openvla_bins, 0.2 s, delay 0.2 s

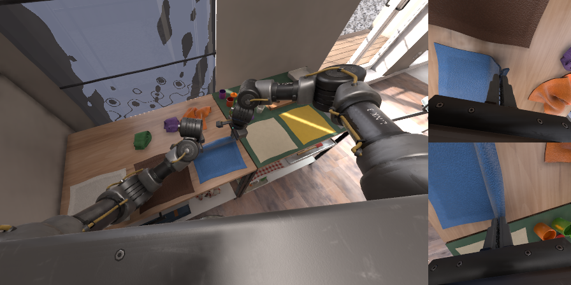R 97 -34 770, -6 39 92, -37 -86 34, 3. L -92 31 730, -6 39 92, -36 -86 34, 4. Base. Head -6 57. Camera 1445, 0 -54 -84

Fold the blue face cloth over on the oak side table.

130 131 123 131 126 129 13 129 132 122 131 127 129 12 128 128 128 128 128
